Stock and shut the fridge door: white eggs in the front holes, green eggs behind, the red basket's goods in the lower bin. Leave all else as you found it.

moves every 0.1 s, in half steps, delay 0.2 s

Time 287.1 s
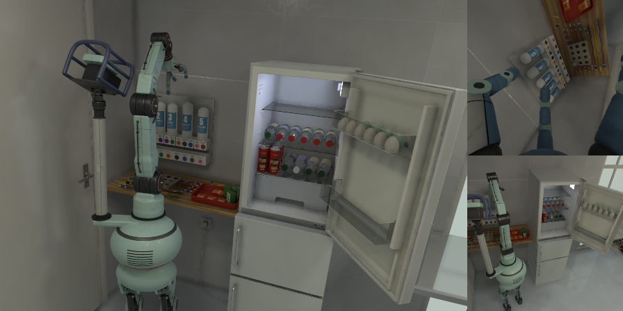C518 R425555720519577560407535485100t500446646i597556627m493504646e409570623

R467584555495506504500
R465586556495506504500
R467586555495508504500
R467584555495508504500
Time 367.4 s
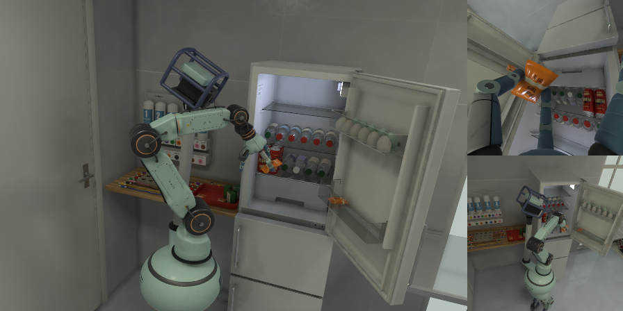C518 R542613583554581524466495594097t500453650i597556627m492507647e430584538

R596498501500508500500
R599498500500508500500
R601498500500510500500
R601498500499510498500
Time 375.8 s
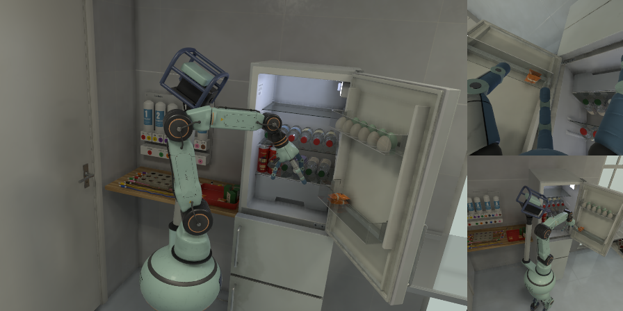C518 R574620578556583509490497599110t500431647i597556627m493504646e456572552

hold
B500500504
B500499511
B500498520
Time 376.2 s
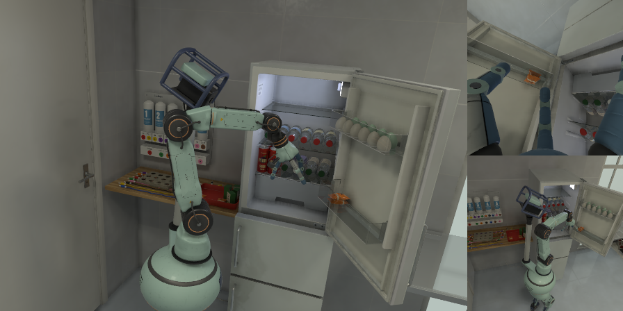C518 R574620578555583509490497599110t500431647i597556627m493504646e455572552

B501497528
B501496536
B501495543
B501494550
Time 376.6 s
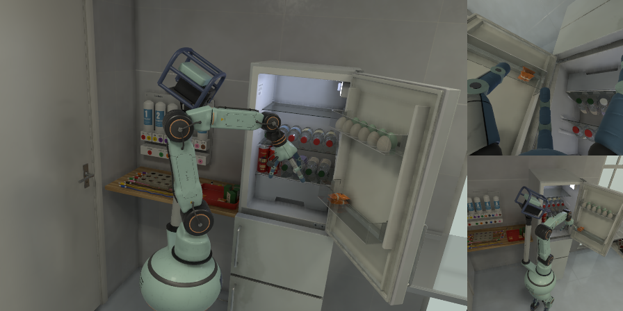C518 R573620583555583512483497598110t500431647i597556627m493504646e456572550

B502494556
B502493563
B502493567
B502493572
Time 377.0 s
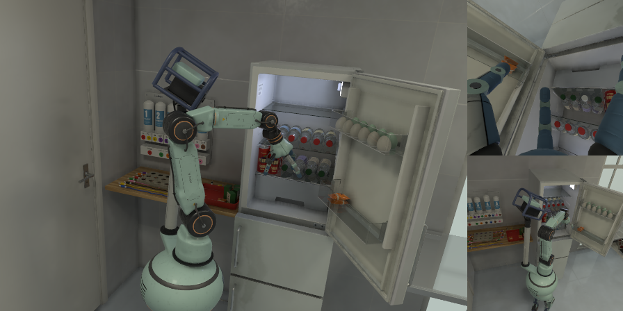C518 R569620596552583520468497595110t500431647i597556627m493504646e459572544

R500500500 B502492576
B502491580
B502491582
B502491584
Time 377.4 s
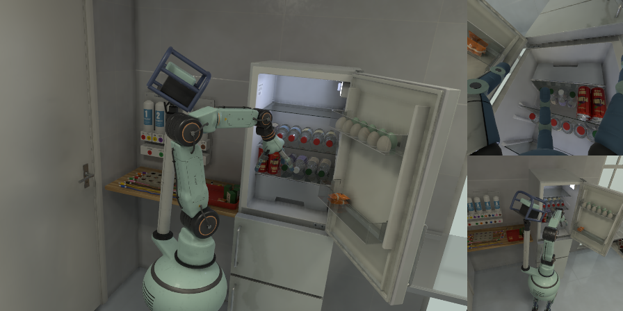C518 R560620612546583531448497585110t500431647i597556627m493504646e463572538

B502491583
B503491583
B503492582
B502492580
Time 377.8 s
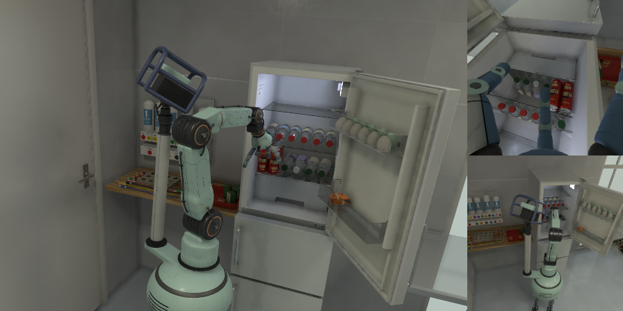C518 R545620627537583542428497570110t500431647i597556627m493504646e470572531

B502492578
B502492574
B502492570
B502493565
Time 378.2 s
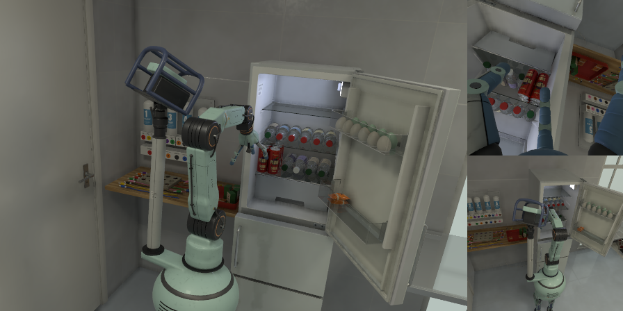C518 R529620638526583549414497551110t500431647i597556627m493504646e479572527

B501494560
B501495553
B501495547
B501495539
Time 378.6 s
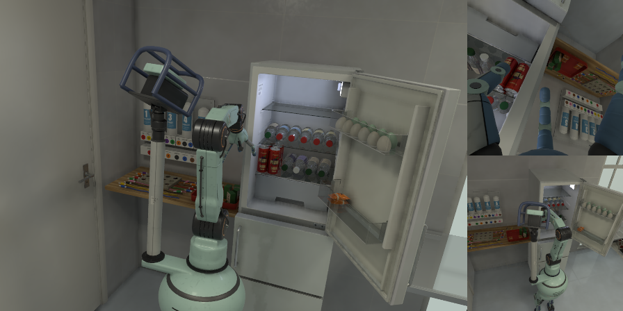C518 R514620643516583553406497533110t500431647i597556627m493504646e486572525

B501496532
B501498524
B500499516
B500499508
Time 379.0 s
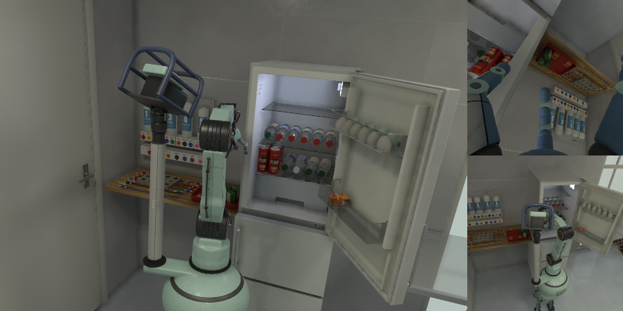C518 R505620645510583555403497523110t500431647i597556627m493504646e491572525

B505503504
B515511508
R497502507 B527519515
B534524519
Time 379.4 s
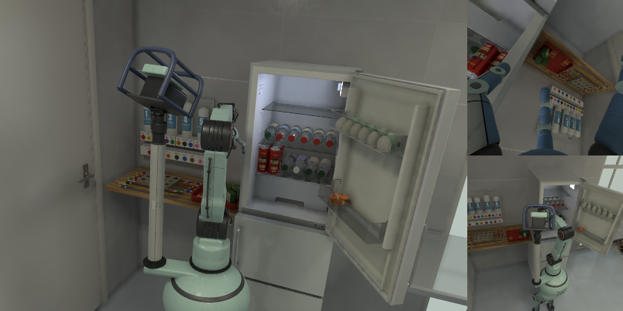C518 R502620646508583556402496520110t500431647i597556627m493504646e491572525

B533523519
B526518515
B513509508
hold
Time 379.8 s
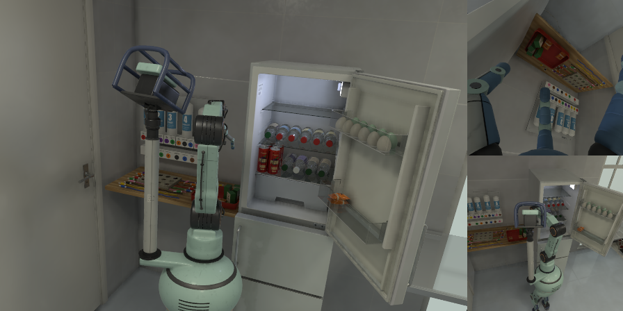C518 R487621664505583555401497514110t500431647i597556627m493504646e484572542

hold
hold
hold
hold
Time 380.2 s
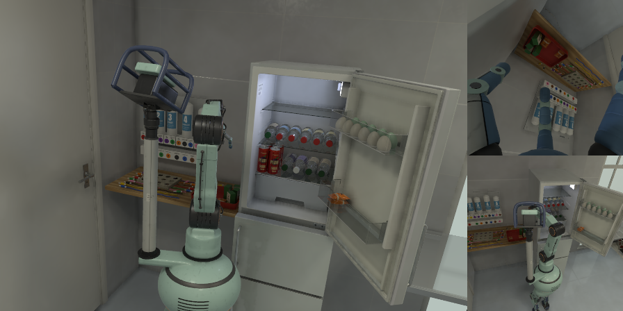C518 R487620663505583556401497514110t500431647i597556627m493504646e483572543

hold
hold
hold
hold
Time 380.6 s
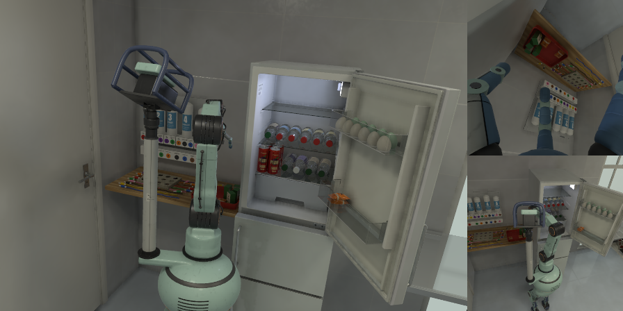C518 R487620664505583556401497514110t500431647i597556627m493504646e483572542

R492518518496500500500
R483538539491502500500
R477556557489502501500
R471564564488502502500
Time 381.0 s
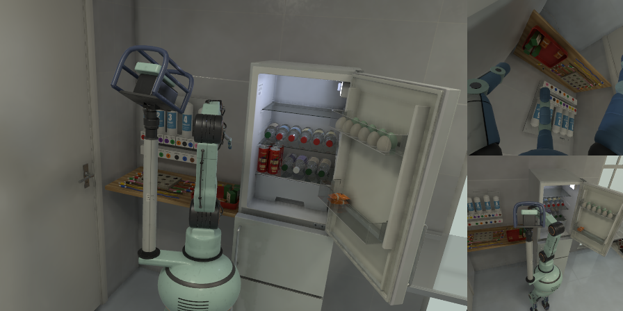C518 R486623666505584554401497514110t500431647i597556627m493504646e484572544

R471570567487502501500
R469570568487502501500
R468570570488502502500
R470570569488500502500
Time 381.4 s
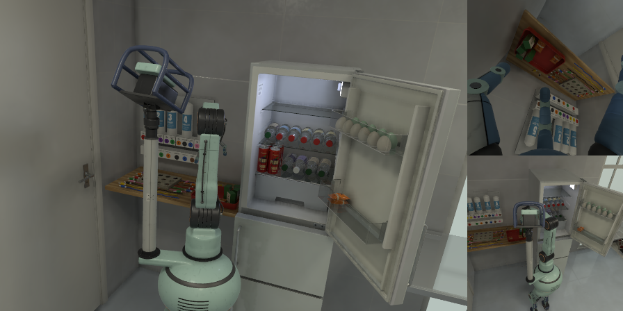C518 R479639681506590544401498516110t500431647i597556627m493504646e484570569

R469570568488500502500
R469570568485502502500
R469570568487502501500
R470572569488502502500
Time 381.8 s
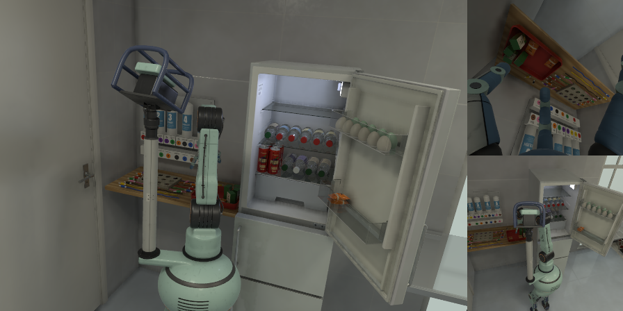C518 R473652694505594535402498517110t500431647i597556627m493504646e482573586

R470570569488502502500
R470570569488502502500
R469572568487502501500
R471570567487502501500
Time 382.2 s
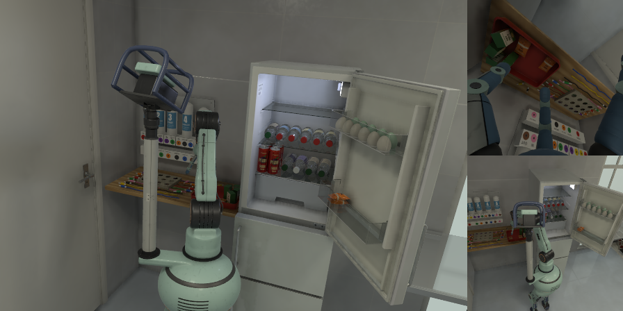C518 R466668709504597524402500519110t500431647i597556627m493504646e478582608

R472566566488502502500
R474562560489502501500
R479550548492502502500
R483538535494500501500
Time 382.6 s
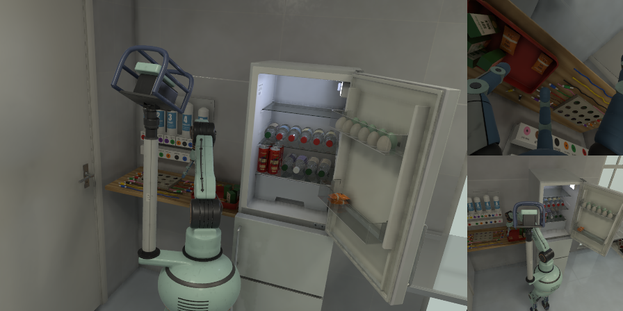C518 R460683723504599514402501521110t500431647i597556627m493504646e473598629

R492518518
hold
hold
hold
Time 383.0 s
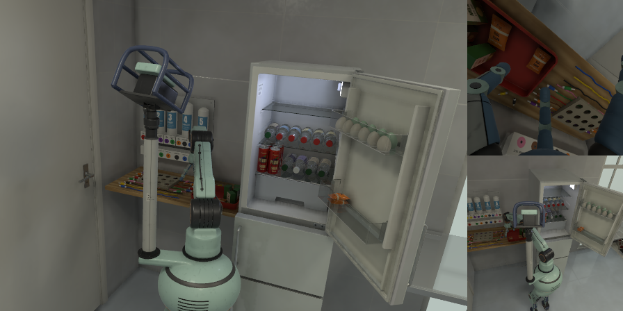C518 R456689729504599510402502521110t500431647i597556627m493504646e470611639

R505526504500502500500
R510554510500506500500
R514572513500506500500
R514574513501506502500
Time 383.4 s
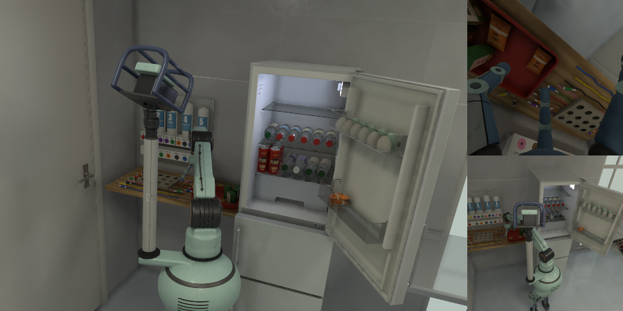C518 R457693730504599510402501522110t500431647i597556627m493504646e471611640

R514574513501506502500
R513574511500506500500
R507568508
R502558503
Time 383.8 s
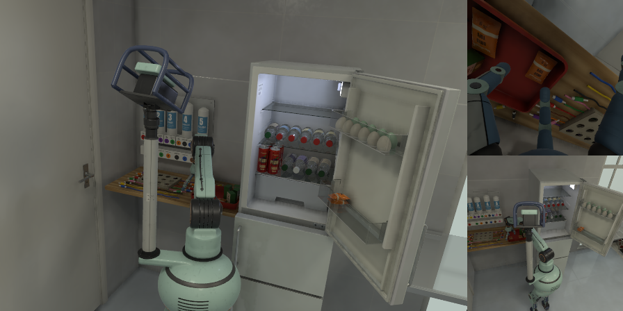C518 R460709733503599510404501527110t500431647i597556627m493504646e472619644

R500540500
R502528499
R508518498
R515510494
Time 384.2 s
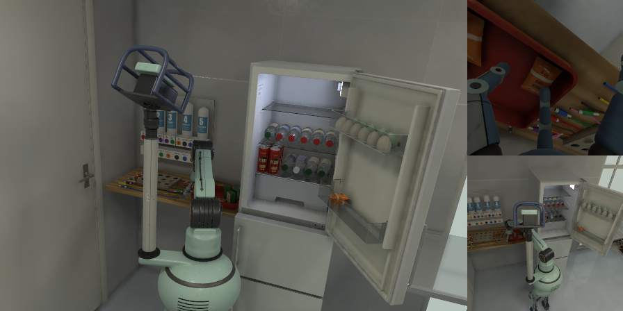C518 R461720733504599509404501527110t500431647i597556627m493504646e471625648

R517498493
R515488494
R503472498
R489458504
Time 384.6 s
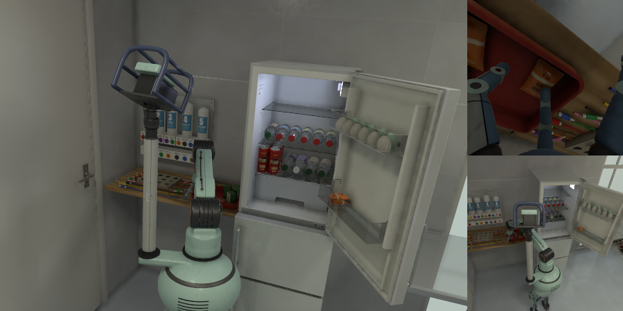C518 R464721732504599510404501527110t500431647i597556627m493504646e473624648

R476454506
R475460505
R484476504
hold
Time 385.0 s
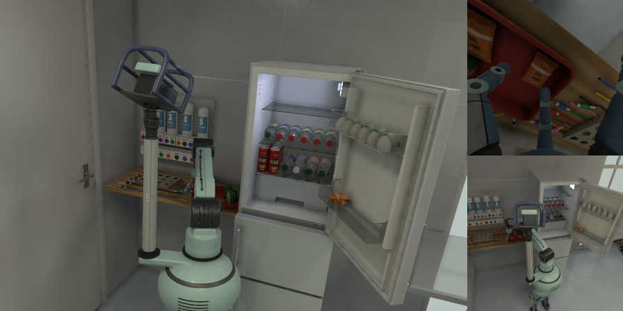C518 R461713733504599510404501527110t500431647i597556627m493504646e472622646

R500500500
hold
R500496500501502502500t500499500
R497480502502508503500
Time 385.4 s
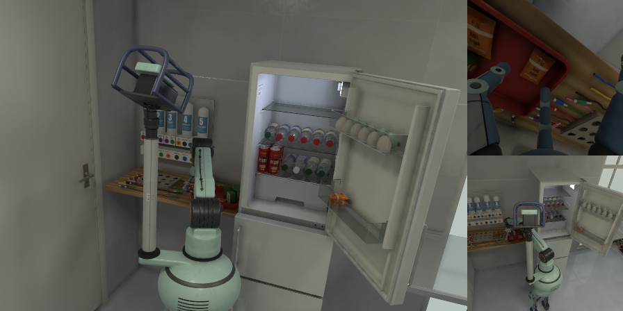C518 R459710733504599510404501527110t500431647i597556627m493504646e471621646

R494464506503516505500
R492468507503520505500
R494486506503520505500
R495516503502512503500
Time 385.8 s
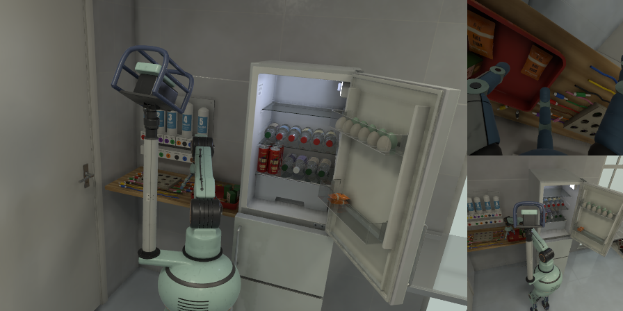C518 R459705734502599511406498535111t500430647i597556627m493504646e471620645

R498540501
R500552500
R501552502
R500550500
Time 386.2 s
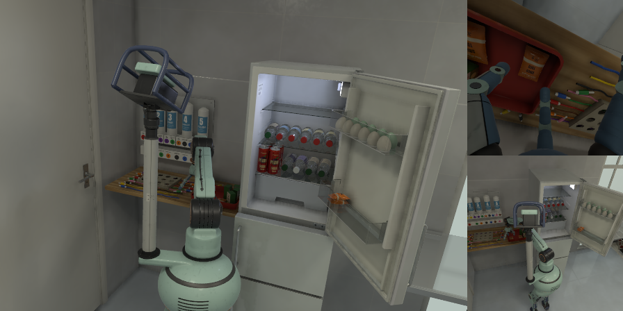C518 R458710734501599512409496542111t500430647i597556627m493504646e471620645

R500544500
R500534500
R502524499
R502518499
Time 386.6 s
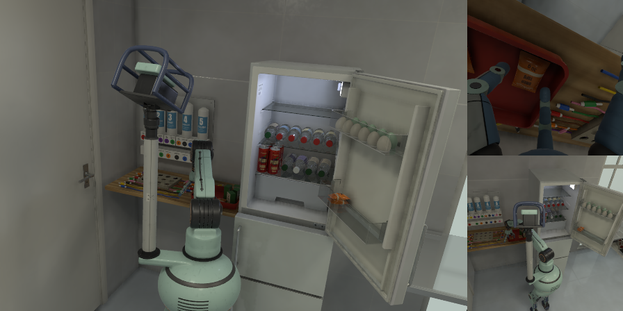C518 R458720734501599512409496542111t500430647i597556627m493504646e471625648

R500518500
R498512501m500501501
Rm501503501
Rm501504501
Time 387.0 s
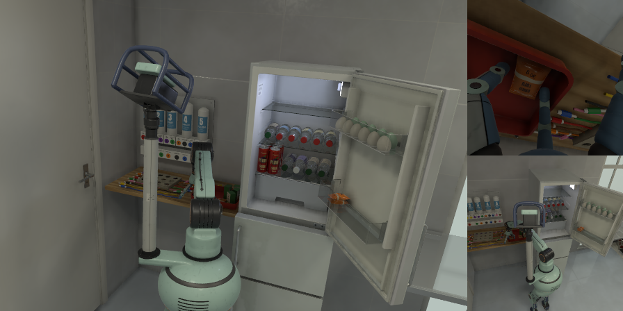C518 R458724734501599512409496542111t500430647i597556627m493502646e471627649

Rm501505501
Rt500508501m501506500
Rt500512502
Rt500512502m501504499
Rt500512501m500502499
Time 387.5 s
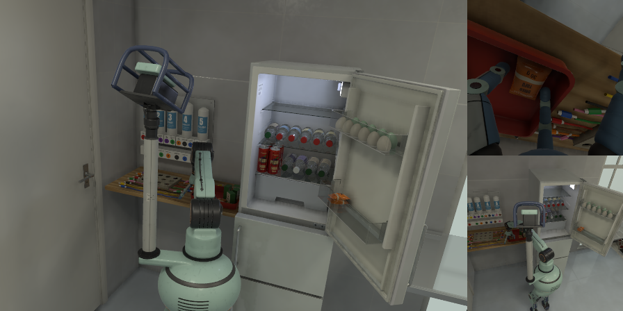C518 R458724734501599512409495542109t500434647i597556627m493505647e471627649

Rt500509500m500500499
Rt500511500m499498500
R500500500t500512500m498496501
Rt500512500m499494501
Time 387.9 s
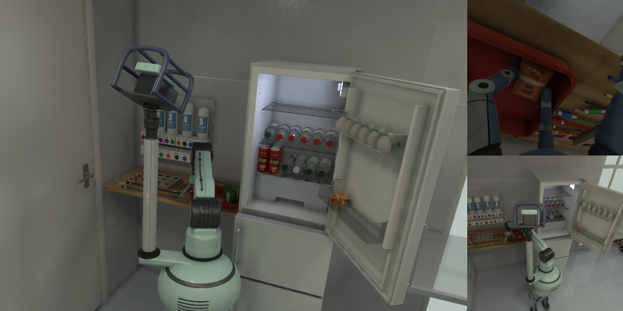C518 R458724734501599512409496542101t500445649i597556627m494506646e471627649

Rt500510499m500492500
Rt500505499m502495499
Rt500501498m502498498
Rm502500498
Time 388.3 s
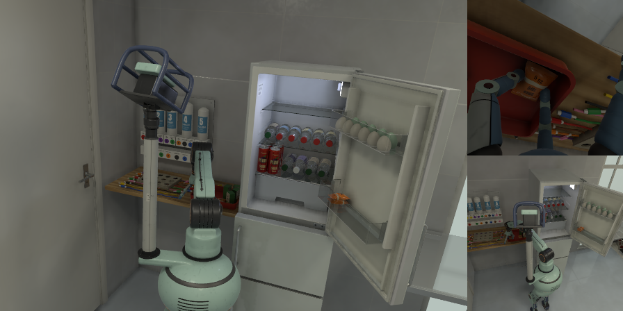C518 R458724734501599512409496542096t500455649i597556627m491505648e471627649

hold
hold
hold
hold
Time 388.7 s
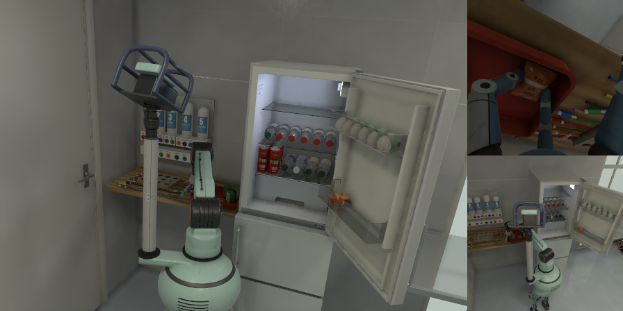C518 R458724734501599512409496542096t500454647i597556627m492506647e471627649

Rt500501500
hold
R500494500
R500478500
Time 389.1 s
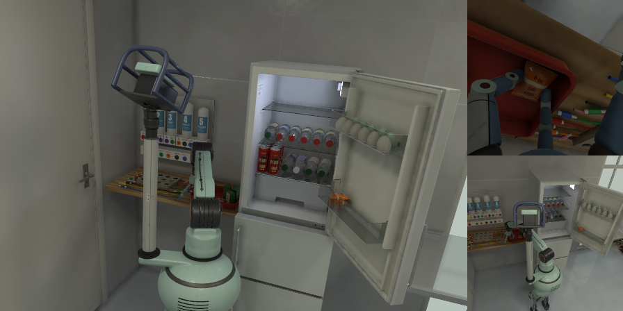C518 R458724734501599512409496542096t500453647i597556627m492506647e471627649

R500458500
R500440500
R500424500
R500412500
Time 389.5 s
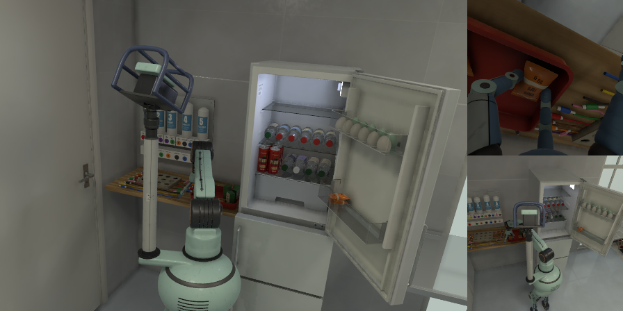C518 R458720734501599512409496542097t500453647i597556627m492506647e471625648

R501404497
R503402489502500499500
R508406477504498500500
R513412461506494499500
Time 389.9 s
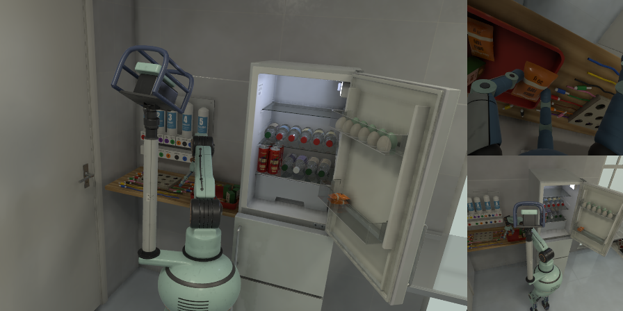C518 R458701734501599512409495542097t500453647i597556627m492506647e472617644

R517416445508492498500
R522426433509490500500
R525430426511490499500
R524432425511490499500
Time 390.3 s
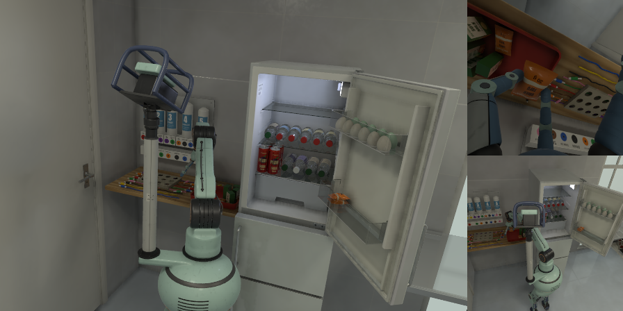C518 R461682726501599517408494538097t500453647i597556627m492506647e474601632

R524432425511488499500
R524432425511488499500
R526432424511490499500
R524432425510490497500
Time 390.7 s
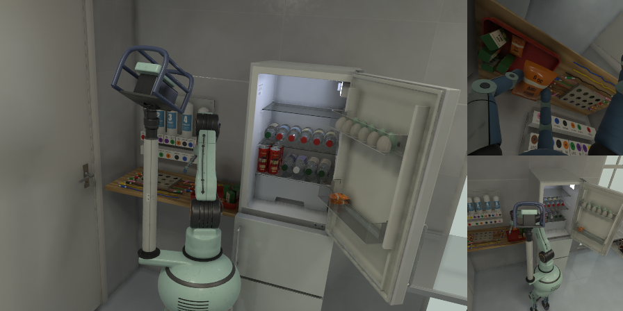C518 R466667711500596526405492530097t500453647i597556627m492506647e478583611

R524432425510490497500
R524432425511490499500
R526432424511490499500
R526432424512488498500
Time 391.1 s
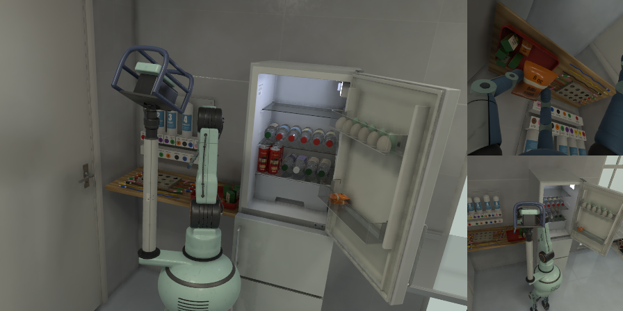C518 R472652694499594535403491521097t500453647i597556627m492506647e482573589

R523432423512488498500
R524434425510490497500
R524434425510490497500
R525432426511490499500
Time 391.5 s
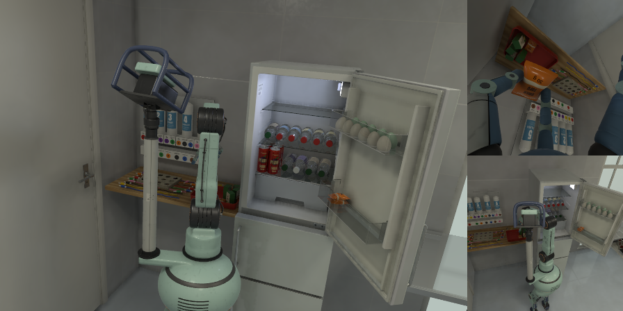C518 R477637678496590544401490512097t500453647i597556627m492506647e484570564

R525434426511490499500
R523438430511490499500
R520444436509490500500
R516456450506492499500
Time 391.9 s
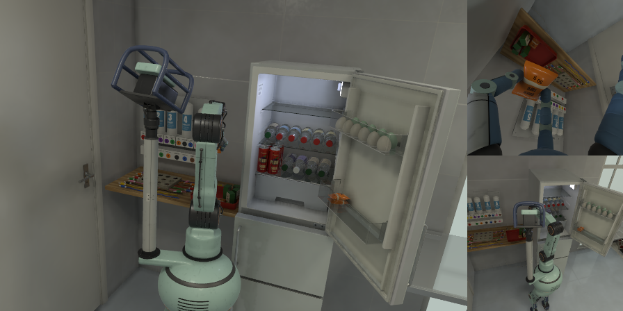C518 R483623662494586551401491504097t500453647i597556627m492506647e482572543

R512470468503496498500
R507486487502498499500
R501496497
hold
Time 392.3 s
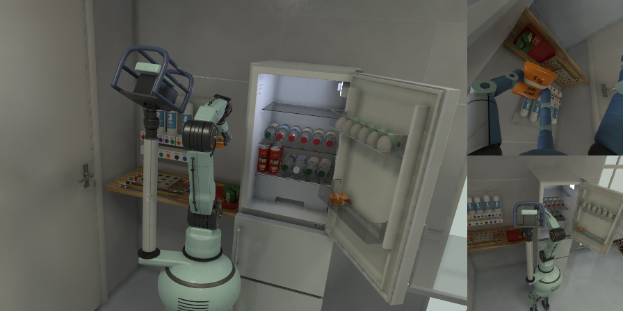C518 R486613651491582556400491497097t500453647i597556627m492506647e477575532

hold
hold
hold
hold
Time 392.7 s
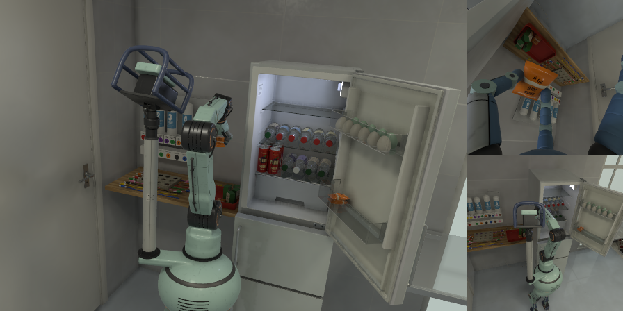C518 R486613650491582556400492497097t500453647i597556627m492506647e476575531

hold
B500500498
B498500491
B497500480
B495500468
R500500500 B493501456
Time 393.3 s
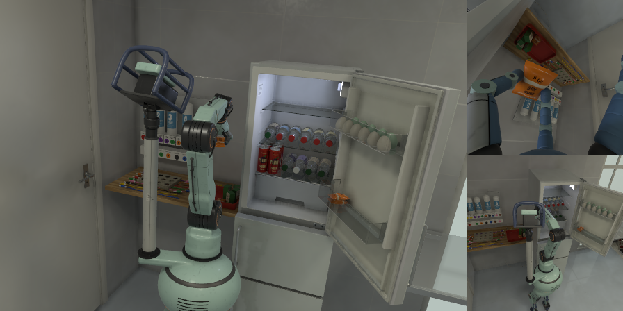C518 R488613650492582556400491499097t500453647i597556627m492506647e475575531

B492501446
B491501438
B489501430
B488501426
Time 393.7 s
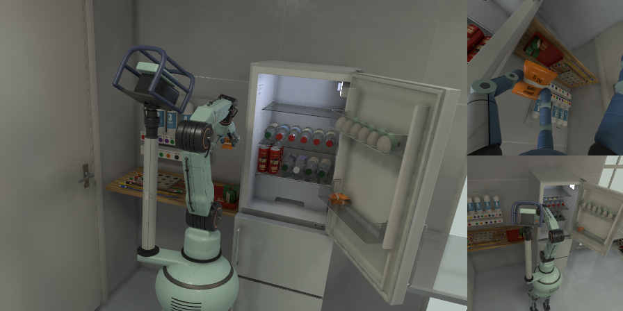C518 R497613646499582557401491510097t500453647i597556627m492506647e471575530

B488501423
B489502423
B489502424
B489502426
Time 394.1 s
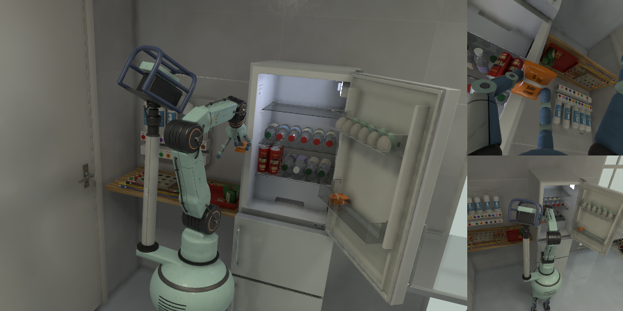C518 R514613636511582556406491532097t500453647i597556627m492506647e463575528

B489501430
B490501438
B492501446
B494501457
